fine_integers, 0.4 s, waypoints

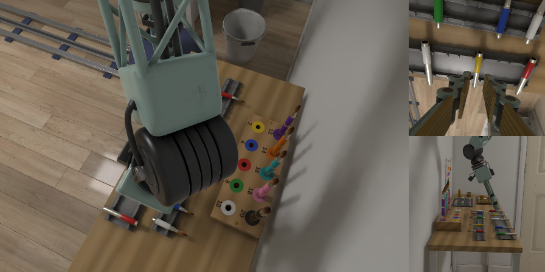R 812 401 875, 0 -42 -91, 100 -1 1, 24. Camera 882 595 1427, -36 -15 -92, -37 93 -1
81206,40082,87521,19917,19662,-4355,2421

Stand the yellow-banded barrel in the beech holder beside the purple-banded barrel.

81083,40019,84077,19916,19696,-4483,2420
